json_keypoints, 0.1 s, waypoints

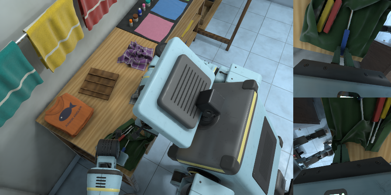R 368 66 824, 1 9 -100, 100 -6 1, 2. L 442 227 823, 0 -5 -100, -100 4 0, 12. Base. Camera 217 372 1811, 21 -43 -88, -91 -41 -2
{"right": {"points": [366.4, 55.6, 943.9, 356.5, 66.5, 824.3, 378.6, 65.2, 824.4]}, "left": {"points": [442.5, 233.1, 942.9, 426.5, 227.5, 823.0, 458.2, 226.1, 823.1]}, "base": [0.0, 0.0, 0.000]}

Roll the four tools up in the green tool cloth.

{"right": {"points": [374.7, 27.2, 944.0, 364.7, 37.0, 824.4, 386.0, 35.9, 824.4]}, "left": {"points": [442.7, 233.0, 942.9, 431.6, 227.3, 823.1, 453.6, 226.4, 823.1]}, "base": [-0.1, 0.1, 0.000]}
